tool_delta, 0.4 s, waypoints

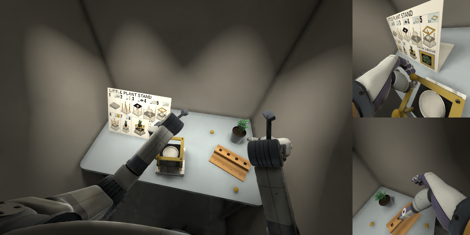R 350 487 310, 6 76 64, 100 0 -10, 96, tips 15 -12 123, 21 106 124, 4 106 125, -13 107 122, -28 104 102. L -83 638 440, 0 100 0, 74 0 -68, 21, tips 15 -29 124, 24 -65 125, 7 -65 125, -10 -40 66, -22 -39 59. Base. Camera 1648, 0 75 66, 100 0 0

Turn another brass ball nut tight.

R500500500500500500500t500500500i500500500r500500500 L499499501500500569480t503474491i498512496m499512495r500500495l501500496 B500500500
